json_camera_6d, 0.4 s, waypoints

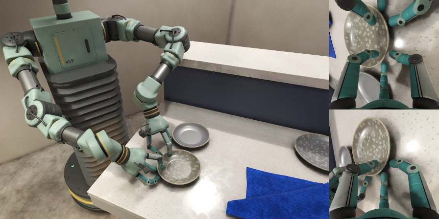R -27 219 779, 67 47 57, -69 69 23, 30, tips 0 -23 146, 20 11 147, -20 11 147. L 5 166 852, 33 93 13, -94 32 6, 30, tips 0 23 146, 20 -12 147, -20 -12 147. Camera 653, -3 -81 -58
{"right": {"position": [-0.027, 0.219, 0.779], "rotation": [0.286, 0.550, -0.785, -0.688, 0.688, 0.232], "gripper": 0.030, "thumb": [0.000, -0.023, 0.146], "index": [0.020, 0.011, 0.147], "middle": [-0.020, 0.011, 0.147]}, "left": {"position": [0.005, 0.166, 0.852], "rotation": [-0.017, 0.147, -0.989, -0.944, 0.325, 0.064], "gripper": 0.030, "thumb": [0.000, 0.023, 0.146], "index": [0.020, -0.012, 0.147], "middle": [-0.020, -0.012, 0.147]}}

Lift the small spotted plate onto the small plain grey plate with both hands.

{"right": {"position": [-0.026, 0.221, 0.779], "rotation": [0.275, 0.550, -0.789, -0.684, 0.688, 0.242], "gripper": 0.030, "thumb": [0.000, -0.023, 0.147], "index": [0.020, 0.011, 0.147], "middle": [-0.020, 0.011, 0.147]}, "left": {"position": [0.005, 0.167, 0.851], "rotation": [-0.002, 0.143, -0.990, -0.942, 0.331, 0.050], "gripper": 0.030, "thumb": [0.000, 0.023, 0.147], "index": [0.020, -0.011, 0.147], "middle": [-0.020, -0.012, 0.147]}}
